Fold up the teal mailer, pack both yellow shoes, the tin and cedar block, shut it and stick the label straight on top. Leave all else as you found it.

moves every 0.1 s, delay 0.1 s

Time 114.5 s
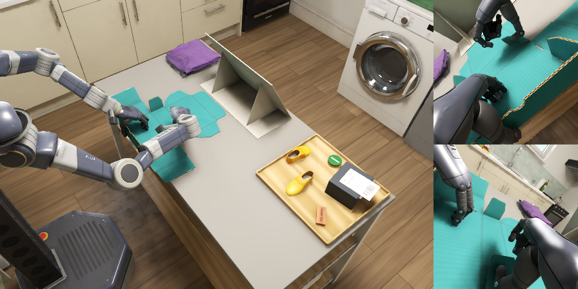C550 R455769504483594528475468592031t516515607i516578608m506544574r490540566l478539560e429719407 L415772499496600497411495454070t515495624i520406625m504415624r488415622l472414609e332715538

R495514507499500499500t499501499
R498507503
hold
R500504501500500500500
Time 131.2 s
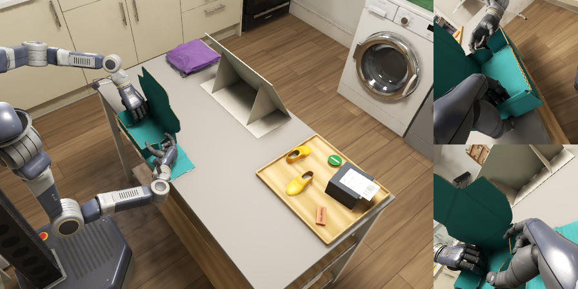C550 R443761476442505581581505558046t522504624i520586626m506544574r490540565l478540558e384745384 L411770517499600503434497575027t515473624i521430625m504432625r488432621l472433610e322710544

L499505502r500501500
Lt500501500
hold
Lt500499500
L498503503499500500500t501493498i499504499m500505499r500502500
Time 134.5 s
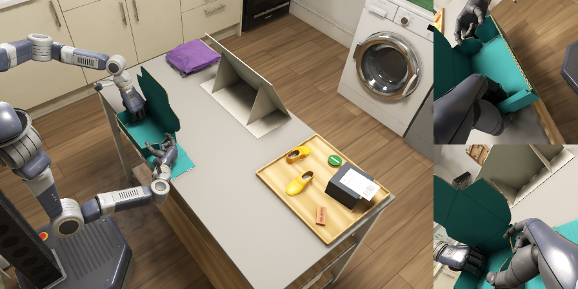C550 R443761476442505581581505558047t522504624i520588626m506544574r490540565l478540558e384745384 L410772518482596520436474572007t516465623i520444622m504443624r488439620l473438609e332702545

L501509501507500506500
L501510501506500506500
L500510501505499505500t501476490m501508497
L500510501t503475490i499505499m501506499
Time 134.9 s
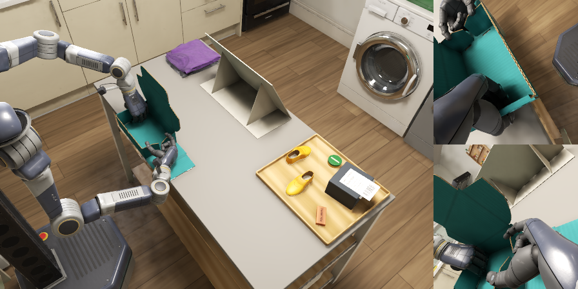C550 R443761476442505581581505558047t522504624i520589626m506544574r490540565l478540558e384745384 L410773518475592529439462569006t516466623i521446621m504444622r488439620l473438609e338699544

L500509501502500502500
hold
hold
hold
L500505501497500499500t501487496i500503499m500503500
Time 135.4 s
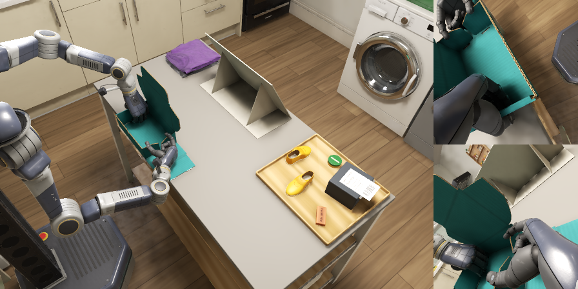C550 R443761476442505581581505558047t522505624i520589626m506544574r490540565l478540558e384745384 L410773518475592529439461569006t516465623i520446622m505444623r488439620l473438609e338699544

L500501501493500495500t499500500i500501500m500501500
L499497502490499492500t500501500i500499500m500499500r500501500l500499500
L498493503487499489500e472513503
L498488503485500487500t500499499m500500499r500501500e468514502
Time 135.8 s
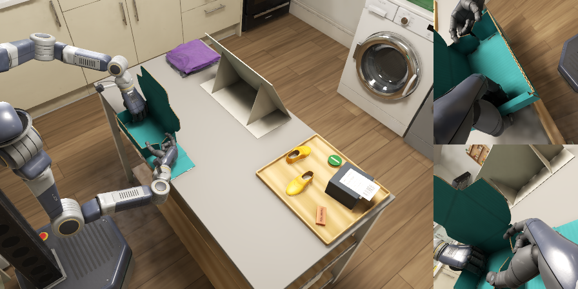C550 R443761476442505581581505558047t522504624i520588626m506544574r490540565l478540558e384745384 L410771518487598515435480573010t516467623i520444623m505442624r488440620l473438609e328704546

L497484503486500485500i500502499e466516499
L495485501500496482500t500499500m500502499
L494487497514492479500t499503502i501493503m499497502r499497502
L494488495518494479500t500499501i500495502m500498501r499498501l500503500
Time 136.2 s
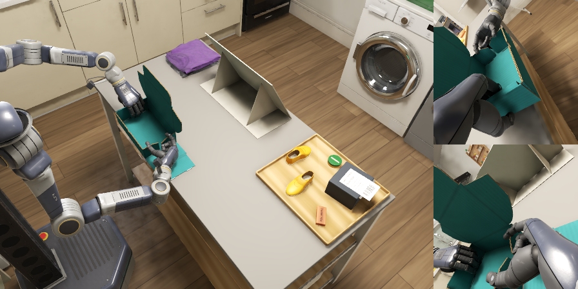C550 R443761476442505581581505558047t522504624i520588626m506544574r490540565l478540558e384745384 L409766518512598515429498570011t516467623i521443623m504441624r488438621l473436609e311709545

L496490496517498481500t500494499i500498501m499500500l499500500
L498493497515499484500t500501501i500499501m500498501r500499500l500499500
L498495498513500487500t499503501l500498500
L499496499508500492500t499504501m500498500r500501500
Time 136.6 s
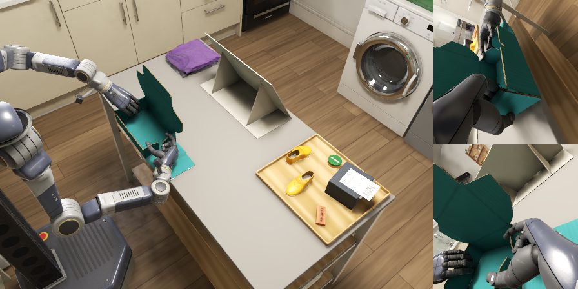C550 R443761476442505581581505558047t522504624i520588626m506544574r490540565l478540558e384745384 L409762518534587537428499569016t515468624i521438625m504437626r487436622l473435609e301714542

hold
L500501499500500499500
L500501499i500501499
Lt500499500m500501500l500501500
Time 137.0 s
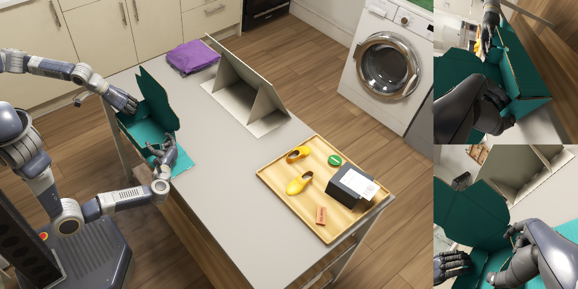C550 R443761476442505581581505558047t522504624i521588626m506544574r490540565l478540558e384745384 L409762518536585539427500569020t515471625i521436626m504437625r487437622l473434609e299716540

Lt500498500i500502499
hold
L501500499i500503499
Lt500497499
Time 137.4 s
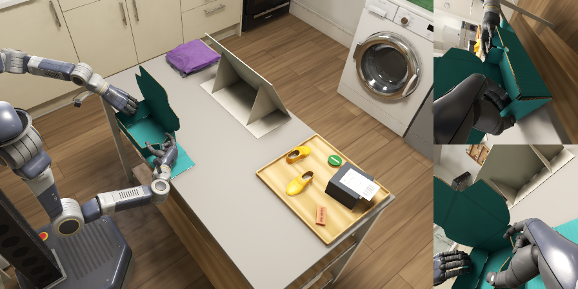C550 R443761476442505581581505558047t522504624i520589626m506544574r490540565l478540558e384745384 L409761518536585539427500569019t515471625i521436625m504437625r487437622l473435609e299716540

hold
L500500499
Lt501496499i500503500
hold
Lt501498499i500499500m500505500r500505500l500505500
Lt500498500
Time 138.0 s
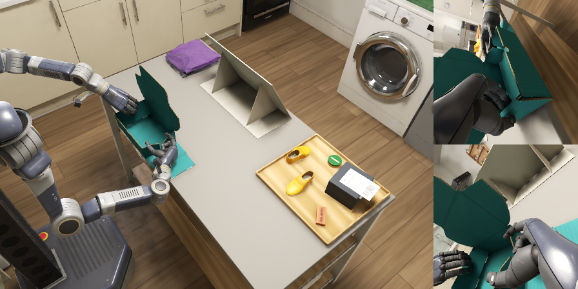C550 R443761476442505581581505558047t522504624i521589626m506544574r490540565l478540558e384745384 L409761518536585539427500569019t515471625i521437626m504438625r487437622l473435609e299716540

L499500500m500505500r500505500l500505500
Lt501495499i500502499m500501499r500503500l500503500
Lt501489497i500506499m501502498
Lt502484495i500508498m501504497
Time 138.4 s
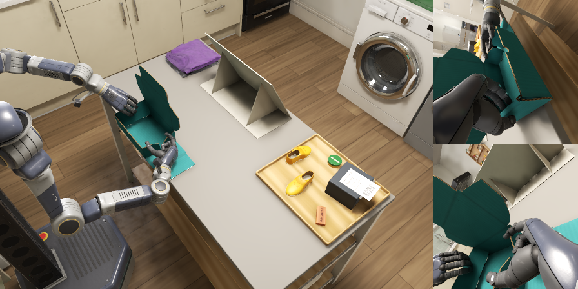C550 R443761476442505581581505558047t522504624i521589626m506544574r490540565l478540558e384745384 L409761518537585538427500569018t515470625i521436625m504439626r487443622l473441609e299716540

Lt502484495i500508498m501505498
Lm500505498r500501500l500501500
Lr501504498
hold
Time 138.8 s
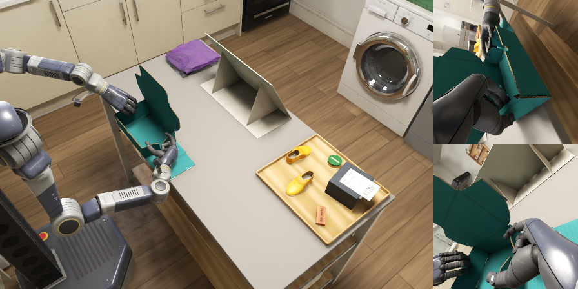C550 R443761476442505581581505558047t522504624i521589626m506544574r490540565l478540558e384745384 L408761518536585539427500569010t514466623i521441624m504441625r487443622l473442609e299715540

hold
Lm500504499l502505498
hold
hold
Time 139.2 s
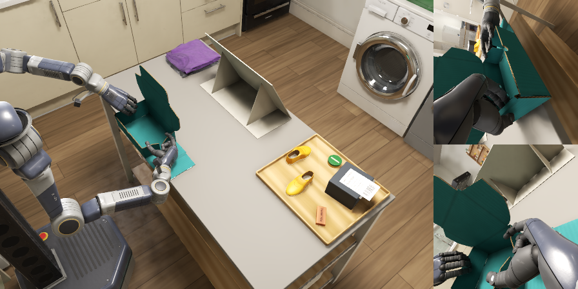C550 R443761476442505581581505558047t522504624i521588626m506544574r490540565l478540558e384745384 L408761518536585539428500569010t514466624i521442624m504442625r488443621l474446608e299715540

Ll501503499
Lr500503499
Ll500502499
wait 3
L501508499
